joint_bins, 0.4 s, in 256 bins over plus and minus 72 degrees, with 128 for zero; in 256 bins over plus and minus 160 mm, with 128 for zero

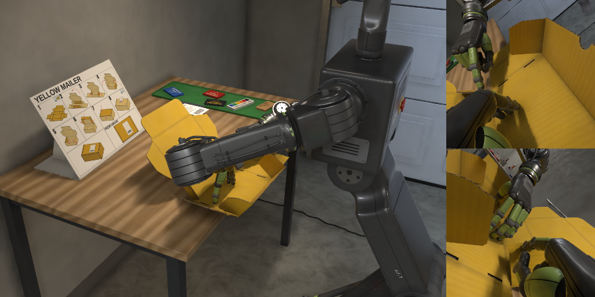R joints 5 47 -29 104 95 -35 -73, 419 -148 829, 34 34 -87, 28 85 44, 0, tips 33 78 94, 30 111 121, 6 40 64, -10 38 58, -22 38 54. L joints 70 36 -105 100 -91 32 147, 386 30 815, 0 -3 -100, -2 100 -3, 96, tips 15 11 123, 21 -105 125, 4 -106 125, -13 -107 122, -28 -103 103. Torso joints 464. Base. Camera -175 1158 1655, 39 -78 -48, -89 -45 1

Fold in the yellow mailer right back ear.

112 117 131 137 79 153 165 0 128 128 128 127 128 128 128 128 128 128 128 128 128 128 128 128 128 128 128 128 128 128 230 128 128 128 128 128 128 128 128 128 128 128 128 128 128 128 128 128 128 128
